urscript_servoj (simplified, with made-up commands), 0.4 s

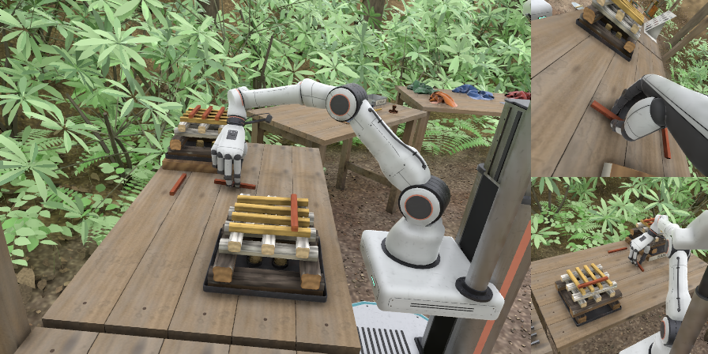R joints 33 44 61 -5 113 -157, 625 -237 21, -1 0 -100, 11 99 -1, 10, tips 22 51 176, 34 83 178, 9 82 177, -14 57 90, -30 56 81. Torso joints 339. Base. Camera 493 952 600, 2 -91 -42, -100 -5 6
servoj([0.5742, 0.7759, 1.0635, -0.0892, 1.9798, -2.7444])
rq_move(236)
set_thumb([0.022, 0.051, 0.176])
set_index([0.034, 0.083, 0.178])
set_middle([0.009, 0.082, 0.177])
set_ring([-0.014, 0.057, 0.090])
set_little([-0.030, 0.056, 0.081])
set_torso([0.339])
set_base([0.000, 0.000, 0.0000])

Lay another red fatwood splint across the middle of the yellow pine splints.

servoj([0.5614, 0.6812, 1.1516, -0.0513, 1.9324, -2.6573])
rq_move(255)
set_thumb([0.022, 0.057, 0.174])
set_index([0.033, 0.078, 0.177])
set_middle([0.009, 0.078, 0.176])
set_ring([-0.015, 0.058, 0.084])
set_little([-0.030, 0.058, 0.076])
